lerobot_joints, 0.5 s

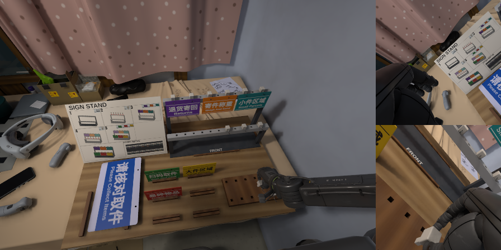R joints 54 74 -115 116 -10 -46 101, 349 -340 143, 0 -11 -99, 100 0 0, 8, tips 13 25 104, 13 52 105, 6 38 53, -8 34 48, -18 34 43. L joints 72 134 -45 141 114 -64 16, 264 384 582, 0 0 -100, -100 0 0, 81, tips 13 10 103, 18 -89 104, 3 -90 105, -11 -90 102, -24 -88 86. Torso joints 915. Base. Head -8 50. Camera 126 -11 821, 64 -9 -77, -14 -99 0
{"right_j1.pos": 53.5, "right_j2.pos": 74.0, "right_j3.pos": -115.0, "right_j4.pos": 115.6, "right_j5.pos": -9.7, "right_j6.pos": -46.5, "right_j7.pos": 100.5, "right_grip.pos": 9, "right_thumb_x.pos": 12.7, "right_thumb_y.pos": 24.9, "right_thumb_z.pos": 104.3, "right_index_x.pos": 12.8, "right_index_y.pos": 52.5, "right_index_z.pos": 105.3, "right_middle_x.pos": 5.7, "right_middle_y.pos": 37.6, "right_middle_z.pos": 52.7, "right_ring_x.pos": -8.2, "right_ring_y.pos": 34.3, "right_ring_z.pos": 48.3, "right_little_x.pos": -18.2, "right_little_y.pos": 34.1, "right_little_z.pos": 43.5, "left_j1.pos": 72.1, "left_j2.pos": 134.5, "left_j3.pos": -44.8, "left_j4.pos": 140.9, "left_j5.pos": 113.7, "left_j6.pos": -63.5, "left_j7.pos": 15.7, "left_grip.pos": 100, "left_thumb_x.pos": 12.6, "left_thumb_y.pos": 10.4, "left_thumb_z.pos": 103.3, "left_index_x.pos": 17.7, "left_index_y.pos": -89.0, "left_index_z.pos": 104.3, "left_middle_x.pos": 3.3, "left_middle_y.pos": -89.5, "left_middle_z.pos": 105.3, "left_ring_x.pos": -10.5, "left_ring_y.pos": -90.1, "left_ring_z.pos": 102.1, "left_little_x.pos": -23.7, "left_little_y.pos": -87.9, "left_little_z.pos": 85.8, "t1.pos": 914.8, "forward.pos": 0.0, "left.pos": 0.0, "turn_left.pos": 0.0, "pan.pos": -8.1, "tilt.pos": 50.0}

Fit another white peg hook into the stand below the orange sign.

{"right_j1.pos": 67.1, "right_j2.pos": 59.7, "right_j3.pos": -111.1, "right_j4.pos": 113.6, "right_j5.pos": 15.0, "right_j6.pos": -55.9, "right_j7.pos": 87.4, "right_grip.pos": 0, "right_thumb_x.pos": 13.8, "right_thumb_y.pos": 36.9, "right_thumb_z.pos": 101.0, "right_index_x.pos": 14.3, "right_index_y.pos": 40.9, "right_index_z.pos": 102.2, "right_middle_x.pos": 5.6, "right_middle_y.pos": 37.6, "right_middle_z.pos": 52.6, "right_ring_x.pos": -9.1, "right_ring_y.pos": 36.1, "right_ring_z.pos": 46.5, "right_little_x.pos": -18.2, "right_little_y.pos": 35.1, "right_little_z.pos": 42.5, "left_j1.pos": 72.2, "left_j2.pos": 134.5, "left_j3.pos": -44.9, "left_j4.pos": 140.9, "left_j5.pos": 113.6, "left_j6.pos": -63.5, "left_j7.pos": 15.7, "left_grip.pos": 100, "left_thumb_x.pos": 12.6, "left_thumb_y.pos": 10.4, "left_thumb_z.pos": 103.3, "left_index_x.pos": 17.7, "left_index_y.pos": -89.0, "left_index_z.pos": 104.3, "left_middle_x.pos": 3.3, "left_middle_y.pos": -89.5, "left_middle_z.pos": 105.3, "left_ring_x.pos": -10.5, "left_ring_y.pos": -90.1, "left_ring_z.pos": 102.1, "left_little_x.pos": -23.7, "left_little_y.pos": -87.9, "left_little_z.pos": 85.8, "t1.pos": 915.2, "forward.pos": 0.0, "left.pos": 0.0, "turn_left.pos": 0.0, "pan.pos": -8.0, "tilt.pos": 50.0}
